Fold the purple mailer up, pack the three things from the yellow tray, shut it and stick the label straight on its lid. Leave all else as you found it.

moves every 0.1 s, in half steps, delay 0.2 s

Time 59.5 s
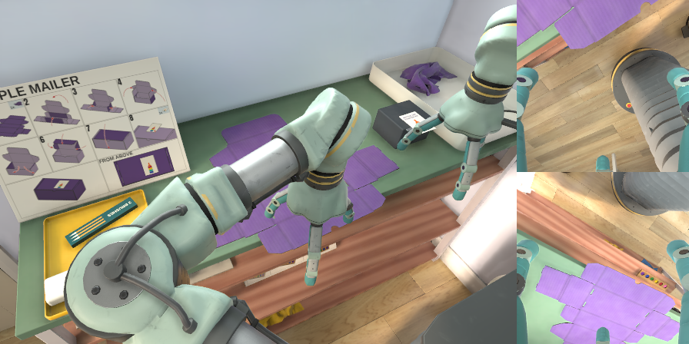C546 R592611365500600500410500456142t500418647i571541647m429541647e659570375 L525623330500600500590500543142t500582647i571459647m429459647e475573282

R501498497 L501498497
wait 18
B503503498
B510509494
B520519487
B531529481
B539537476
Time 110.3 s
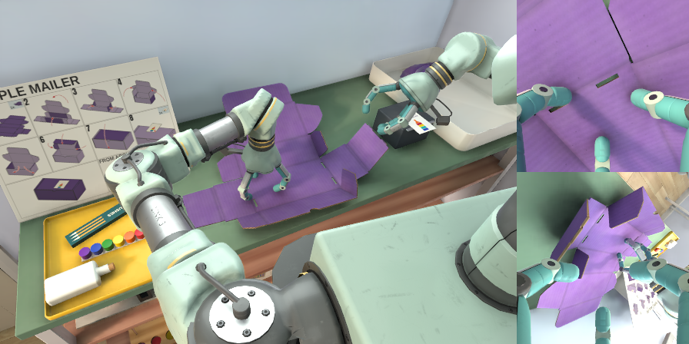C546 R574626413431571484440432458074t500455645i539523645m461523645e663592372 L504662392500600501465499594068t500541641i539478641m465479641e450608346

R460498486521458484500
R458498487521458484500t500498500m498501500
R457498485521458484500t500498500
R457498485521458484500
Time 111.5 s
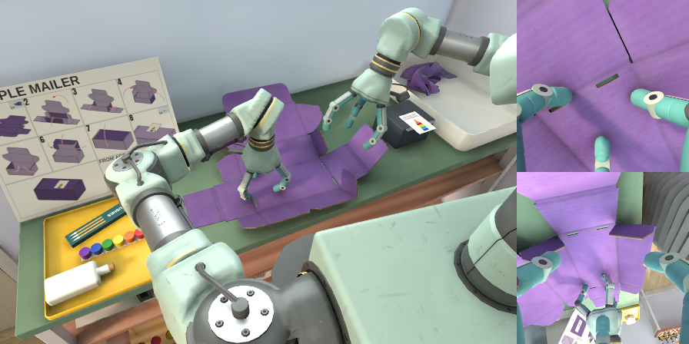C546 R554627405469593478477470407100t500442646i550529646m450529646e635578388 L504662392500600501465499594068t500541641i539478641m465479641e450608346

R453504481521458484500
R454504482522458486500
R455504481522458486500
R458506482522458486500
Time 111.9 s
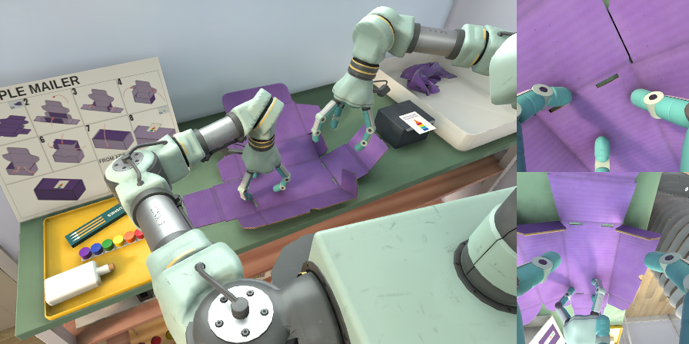C546 R547628402483597484499483401100t500442646i550529646m450529646e624573390 L504662392500600501465499594068t500541641i539478641m465479641e450608347

R463508484521458484500
R466514484521458484500
R469520485521460484500
R469550485517472489500
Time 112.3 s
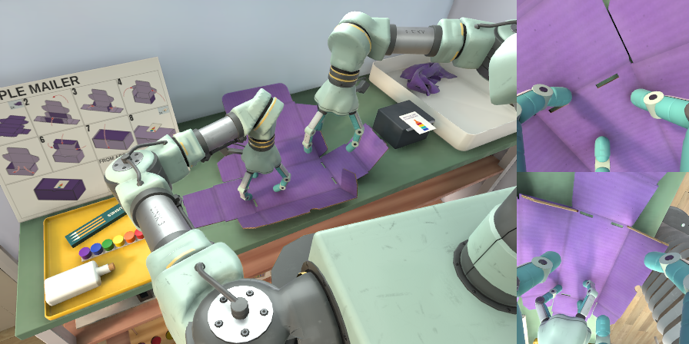C546 R541630400494600493522494403100t500442646i550529646m450529646e613569391 L504662392500600501465499594068t500541641i539478641m465479641e450608347

R470580487510484494500
R477610492503494498500
R488620495
R497610499
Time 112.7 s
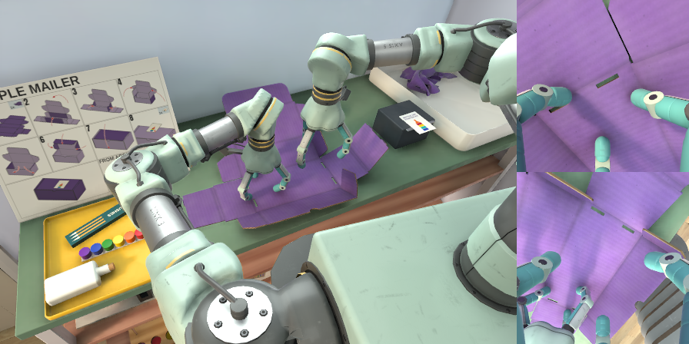C546 R536641398500600500534500406100t500442646i550529646m450529646e606573392 L504662392500600501465499594068t500541641i539478641m465480641e451608347

R500590500
R500566500
R499550498
R501542497
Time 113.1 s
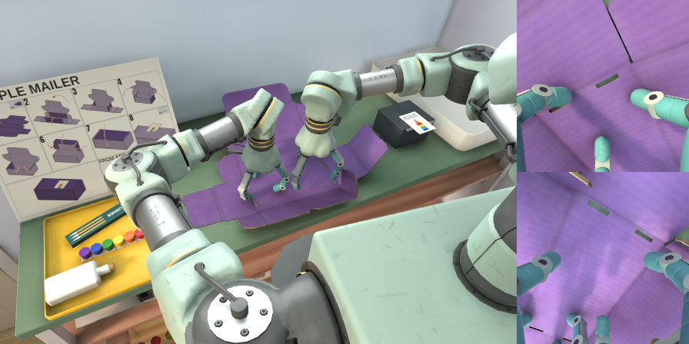C546 R536656398500600500534500406100t500442646i550529646m450529646e604582393 L504662392500600501465499594068t500541641i539478641m465479641e450608347

R500536500
R502530499t500505500i495497500m503497500
Rt500506500m505496501
hold
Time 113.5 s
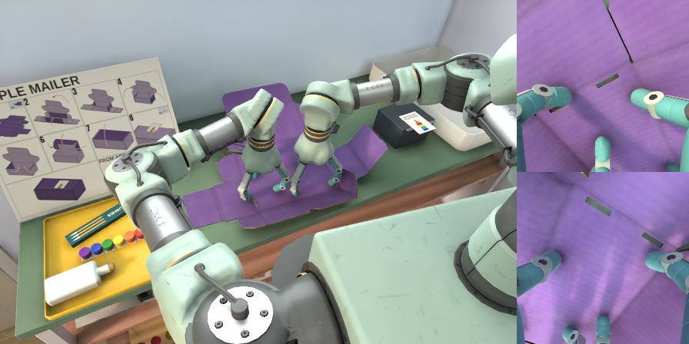C546 R536661398500600500534500406100t500442646i551529645m450530646e604586393 L504662392500600501465499594068t500541641i539478641m465480641e451608347

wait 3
Rt500501500i496497501m503497501
Ri496497502
hold
hold
L498504497m502501501
L498484497t500499502i496501503m500500503
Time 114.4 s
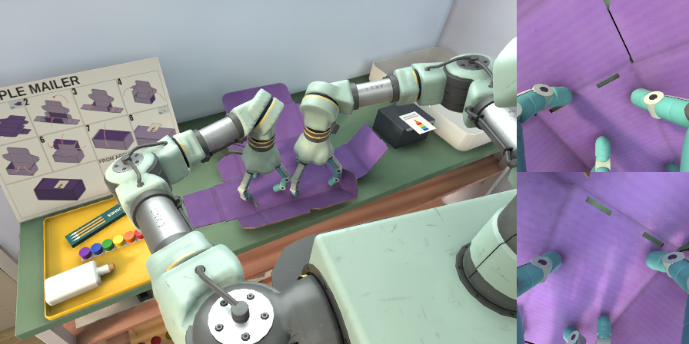C546 R536661398500600500534500406100t500442646i551529645m451530645e604586393 L504662392500600501465499594068t500541641i539478641m465480641e451608347

L498458497t500502504i499500505m498498505
L499432498t500503504m497498504
L499416498
L498418497501500497500t500497497i496502495m504502495
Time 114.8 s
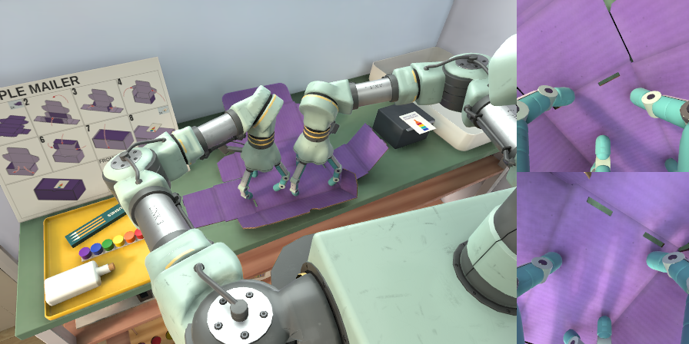C546 R536661398500600500534500406100t500443646i551530645m451531645e604586393 L504657391500600500465500594070t500543645i537479645m463479645e450605347

L488442479499494487500t500492492i491505488m509505488
L476468461499486473500t500489488i490506488m510505488
L465490441498480464500t500489495i494503499m506503499
R503528498 L461498437500478459500t500502501i499501497m501501497
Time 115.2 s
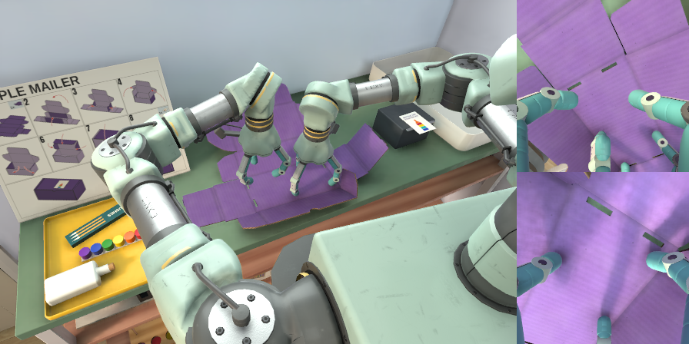C546 R536661398500600500534500406100t500443646i551530645m451530645e603586393 L503646389506600500462502593051t500535638i529483635m471483635e445600345

L461500434500478459500t500503500i499500498m501501498
L464502435500478459500t500502497e436574396
L466504434500478459500t500496495i499500498m501500498
L467506436500478459500t500491495i491505495m509505495
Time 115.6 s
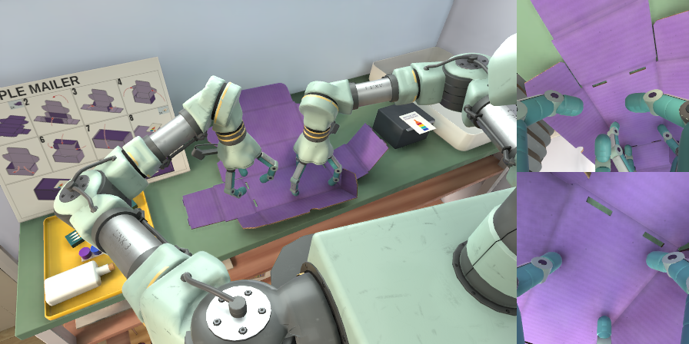C546 R536661398500600500534500406100t500443646i551530645m451531645e604586393 L498646379526597502453511588048t500534637i526485633m473485633e435608334

L469508440498478460500t500498498i501500500m499500500
L473512447499478462500t500499499i498502499m503502499
L481536458500484470500t500503501i504498502m496498502
L490562469500488479500
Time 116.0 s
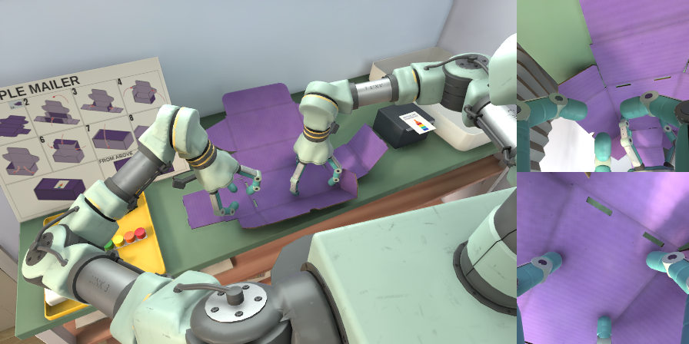C546 R536661398500600500534500406100t500443646i551530645m451531645e604586393 L492647368549587508446524580040t500529632i524486631m476487631e425622310

L499578482
L505574493
L507550501
L509528504
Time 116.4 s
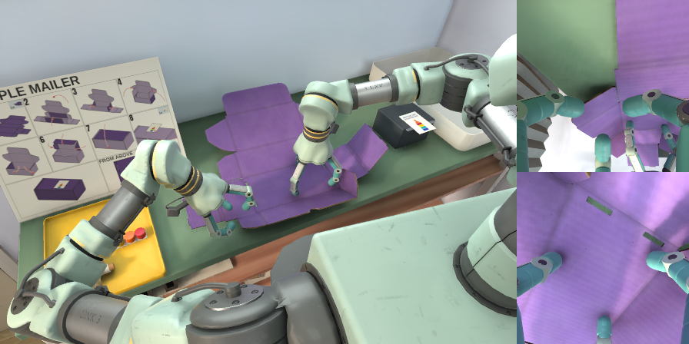C546 R535661398500600500534500406100t500443646i551530645m451531645e604586393 L491658364557582511444529578044t500531633i526485632m474485632e424629299

L516510507
L526502511
L537496516
L542490522
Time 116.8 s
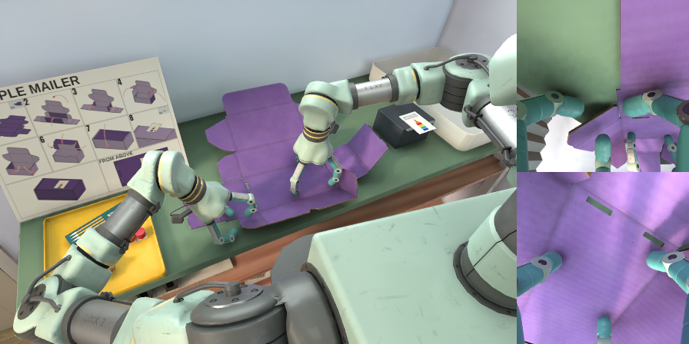C546 R535661398500600500534500406100t500443646i551530645m451531645e604586393 L493661365557582511444529578044t500531632i526485632m474485632e426631300

L533476530
L521462534
L515456540
L518460545
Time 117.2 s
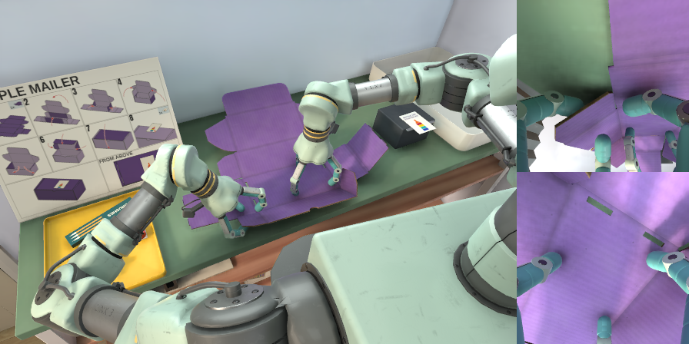C546 R535661398500600500534500406100t500443646i551530645m451531645e604586393 L498659369557582511444529578045t500531633i527485633m474485632e429632307

L528468546
L537476546
L546490541
L552500535i497499500
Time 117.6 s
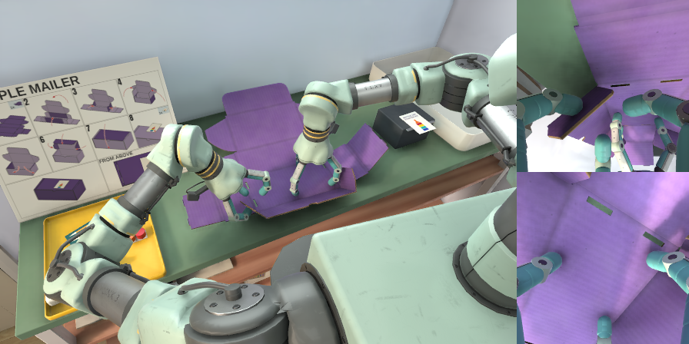C546 R535661398500600500534500406100t500443646i552530645m451531645e604586393 L501653375557582511444529578045t500531633i528485632m474485632e431629313

L556512526
L556520515e541526528
L548526503
L537526496i498500500
